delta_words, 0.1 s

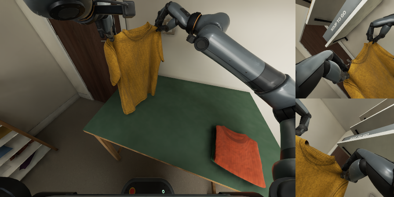R 41 87 522, -67 52 53, -41 -85 33, 0, tips 14 37 124, 23 47 124, 6 49 125, -13 47 121. L -120 86 375, -7 83 55, 9 55 -83, 0, tips 17 -39 124, 24 -52 125, 6 -50 126, -13 -47 121. Base. Head 0 46. Camera 525, 0 72 70, 100 0 0

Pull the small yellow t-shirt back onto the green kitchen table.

R left 20 away 14 ccw 3 tipleft 1t506532485i499485493m500490494r500500500 L left 11 away 1 tipnear 1 ccw 2t504470486i498518491m500511494r500500500 B500500500 E499500
